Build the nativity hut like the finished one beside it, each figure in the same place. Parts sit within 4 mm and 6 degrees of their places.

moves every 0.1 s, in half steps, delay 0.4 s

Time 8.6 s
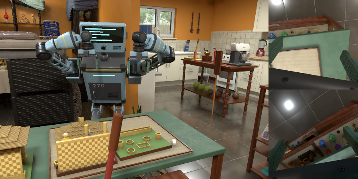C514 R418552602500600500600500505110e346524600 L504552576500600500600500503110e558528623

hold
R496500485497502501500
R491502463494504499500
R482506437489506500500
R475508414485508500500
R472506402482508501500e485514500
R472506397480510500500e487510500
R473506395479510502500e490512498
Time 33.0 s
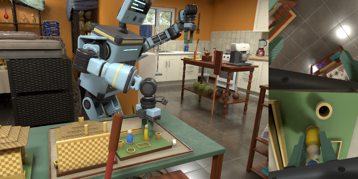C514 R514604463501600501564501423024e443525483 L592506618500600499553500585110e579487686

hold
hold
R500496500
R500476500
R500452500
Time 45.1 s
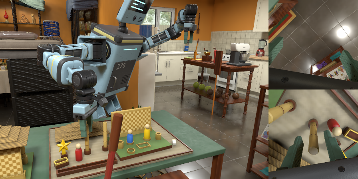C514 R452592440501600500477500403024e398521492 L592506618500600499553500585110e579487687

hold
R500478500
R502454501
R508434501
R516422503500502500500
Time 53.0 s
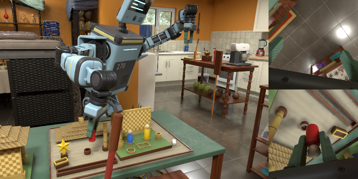C514 R463585431477597507473501404024e425522484 L592506618500600499553500585110e579487687

R593506518500506500500
R575542514500504500500
R550572510500504500500
R525580503
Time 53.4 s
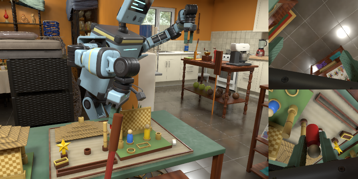C514 R486576435477597509468501405024e441519483 L592506618500600499553500585110e579487687

R509574500
R500560500
R500544500
R500524500
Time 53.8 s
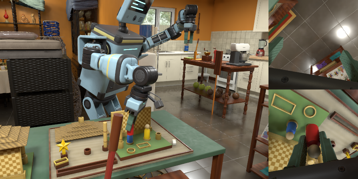C514 R496589437476597510466501406024e454525485 L592506618500600499553500585110e579487687

hold
hold
hold
R500510500
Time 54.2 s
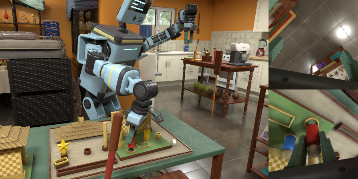C514 R496599437477597510466501406024e456529485 L592506618500600499553500585110e579487687

R498520499
R500522500499500502500
R500518500
R500512500
hold
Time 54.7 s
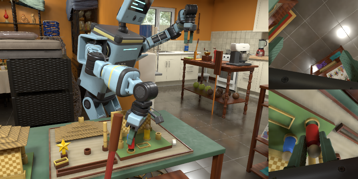C514 R496601437477597510466501406024e456531486 L592506618500600499553500585110e579487687

hold
hold
R500500500500500500513
hold
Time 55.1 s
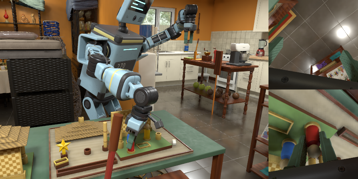C514 R496603437476597509466500406024e457532486 L592506618500600499553500585110e579487687

hold
hold
R500486500
R500464500
R498440499
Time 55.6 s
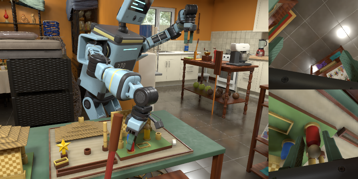C514 R496603437476597509466500406037e457532486 L592506618500600499553500585110e579487687

R500424500
R498414499
R496410500500502500500
R476422494499506497529
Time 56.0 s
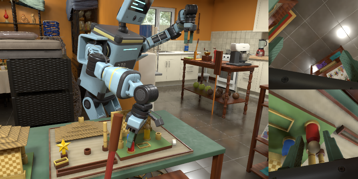C514 R496598437476597509466500406037e455528485 L592506618500600499553500585110e579487687

R446444484498514495500
R420472477497520492500
R406500475496524489500
R401520472494526489500
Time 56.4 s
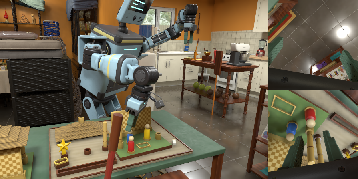C514 R495579437477597509465500406037e449520484 L592506618500600499553500585110e579487687

R403534471494526489500
R405540472493524490500
R405542472493524490500
R407542473493524490500
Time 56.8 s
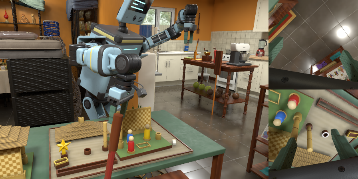C514 R477575432485598509451500413066e430520483 L592506618500600499553501585110e579487687

R405542472493524492500
R408540471493524492500
R411540473493522492500
R428538478492518494500
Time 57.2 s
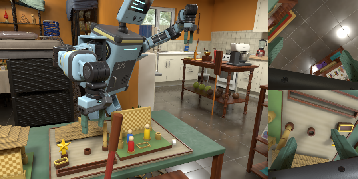C514 R456584426494600506435501424066e415522486 L592506618500600499553501585110e579487687

R456536486495510498500
R481526494498504499500
R495512498
hold
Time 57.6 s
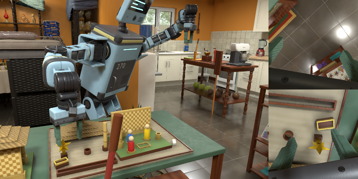C514 R436593420500600501423501436066e406523489 L592506618500600499553501585110e579487687

hold
hold
R500518500
R500536500500502500500
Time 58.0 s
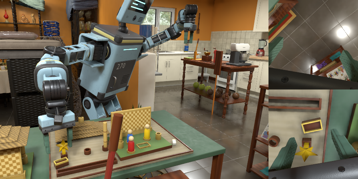C514 R432597419501600500421501439066e406524489 L592506618500600499553500585110e579487687

R499548502
R501552503
R500546500
R500534500
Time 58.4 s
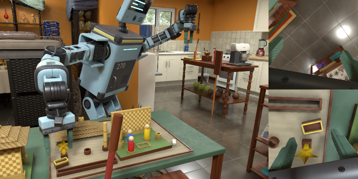C514 R432601419501600500420501439066e407525488 L592506618500600499553500585110e579487687

R500516500
hold
R500500500
R500500500501502498460
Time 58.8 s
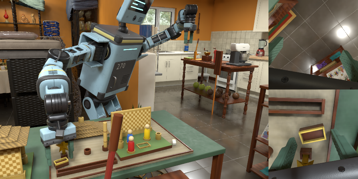C514 R432611419501600500420501440066e411528488 L592506618500600499553500585110e579487687

R500500500500502500460
R500500500500500500460
R500500500500500500460
R500500500500500500490
R500500500500500500490
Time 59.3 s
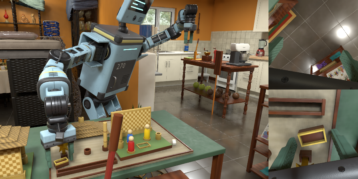C514 R433611419502600500420501441054e411528487 L592506618500600499553500585110e579487687

R500500500500500500490
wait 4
R500478500
R500454500
R502436501
R507428503
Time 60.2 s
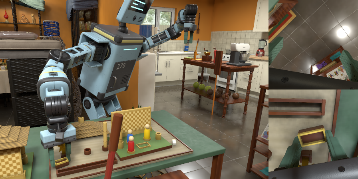C514 R433611419501600500420501440045e411528487 L592506618500600499553500585110e579487687

R524426509500502500500
R546432519500504500500
R567444526500504500500
R584454534502506501500
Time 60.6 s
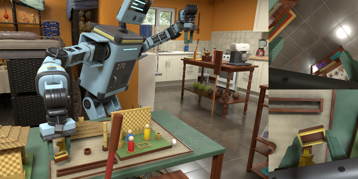C514 R433598419502600499420501440045e406524489 L592506618500600499553500585110e579487687

R591458537502506501500
R594460536500506500500
R592460535501506498500
R591462537501506498500
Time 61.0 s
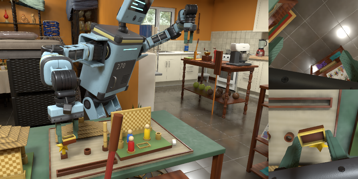C514 R444587424501600499418501442045e405522489 L592506618500600499553500585110e579487687

R591464537500508500500
R593468538500508500500
R595480537500506500500e554492487
R597494538500506500500
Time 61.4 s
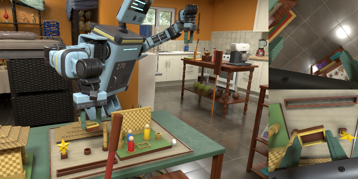C514 R466577433501600500415501447045e411521487 L592506618500600499553500585110e579487687

R596508539500506500500
R592524540500506500500
R584540534501506498500
R571558528501506498500
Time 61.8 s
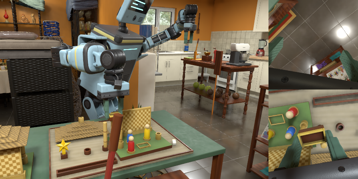C514 R484572440501600500413501451045e423520484 L592506618500600499553500585110e579487687

R546570519
R523574508
R508576501
R502572501
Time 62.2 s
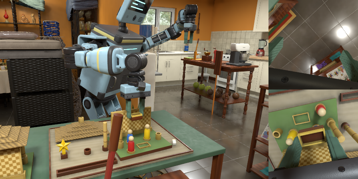C514 R504579448501600500411501455045e437524483 L592506618500600499553500585110e579487687

R500558500
R500542500
R500524500
hold
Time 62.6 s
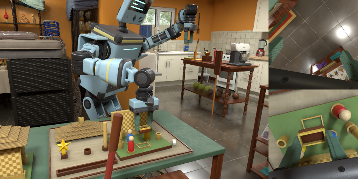C514 R509595449501600500410501456045e440530484 L592506618500600499553500585110e579487687

hold
hold
R500508500498502499500
R498518499
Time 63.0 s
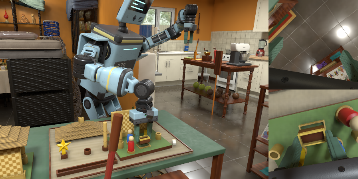C514 R509603449501600500410501456045e441532484 L592506618500600499553500585110e579487687

R498520499
R500516500
R500510500
hold
hold
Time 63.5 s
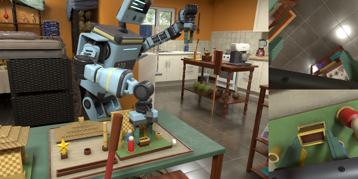C514 R508605449501600499410501457045e441533484 L592506618500600499553500585110e579487687

R499500502499500502513
hold
hold
hold
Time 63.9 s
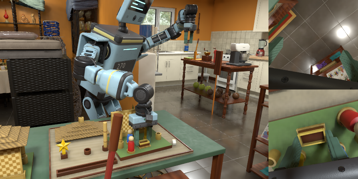C514 R508607449502600499410501457045e442534484 L592506618500600499553500585110e579487687

R500496500
R501478498
R503458499501502498470e494476495
R514440504501504498500
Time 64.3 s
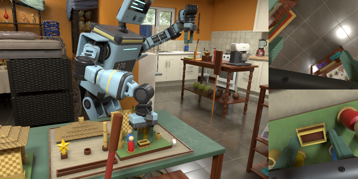C514 R508607449501600499410500457058e442534484 L592506618500600499553500585110e579487687

R526434510500510500500
R555456519500518500500
R581488526502526501500
R594506530502530501500
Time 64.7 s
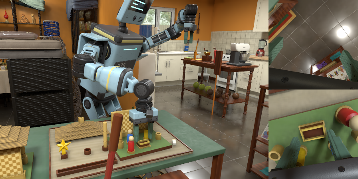C514 R509599450501600499409501458038e441530483 L592506618500600499553500585110e579487687

R594512530500530500500
R588514529500530500500
R580512527500526500500
R561510521500520500500
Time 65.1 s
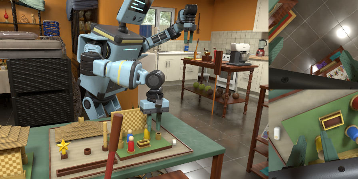C514 R525594454501600500403501475028e455529485 L592506618500600499553500585110e579487687

R542508515500514500500
R520504505
hold
hold
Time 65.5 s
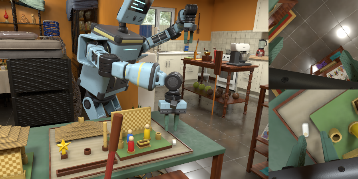C514 R542596460500600501400501494028e472532491 L592506618500600499553500585110e579487687

hold
R500516500500508500500
R497534501500514500500
R497550501500516500500
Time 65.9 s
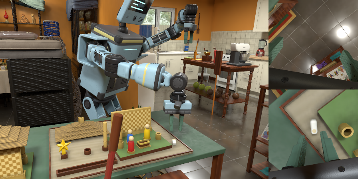C514 R545597461501600501400501497028e475532493 L592506618500600499553500585110e579487687

R498554499498518499500
R498548499498512499500
R500534500500504500500
R502520501
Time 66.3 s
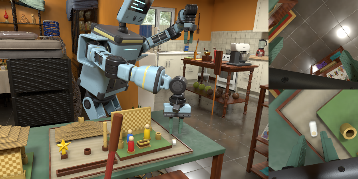C514 R544603461501600501400500505028e476535494 L592506618500600499553500585110e579487687

hold
hold
R498500499500500500472
hold
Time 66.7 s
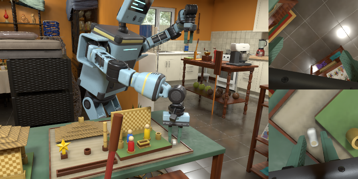C514 R544611461500600500401500511028e478539496 L592506618500600499553500585110e579487687

R500500500
hold
hold
hold
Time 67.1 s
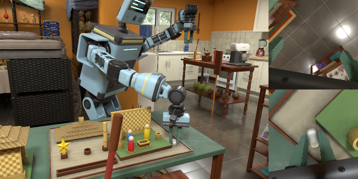C514 R544611461501600500401500511016e478539496 L592506618500600499553500585110e579487687

R500476500
R496452498500496500500
R489446495500484500500
R484458497500472500500
R481470494500466500500
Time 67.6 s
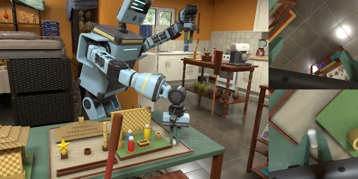C514 R544610461500600500401500511015e477538495 L592506618500600499553500585110e579487687

R479484493502464501500
R479490493502464501500
R480490491500464500500
R478490490500462500500
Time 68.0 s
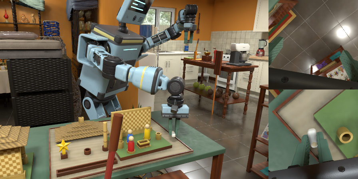C514 R541600460501600500400501493015e471533491 L592506618500600499553501585110e579487687

R477492492500462500500
R479492493500464500500
R479492493500464500500
R478494490500462500500
